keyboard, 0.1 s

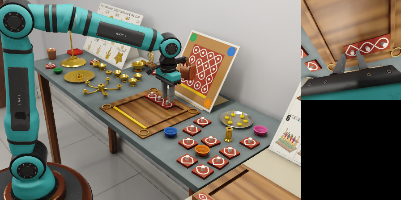R 70 649 1265, 1 100 0, -58 0 82, 32. Camera 703, 0 46 89, 100 0 0

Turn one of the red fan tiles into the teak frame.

> d5 r4 s23 e4
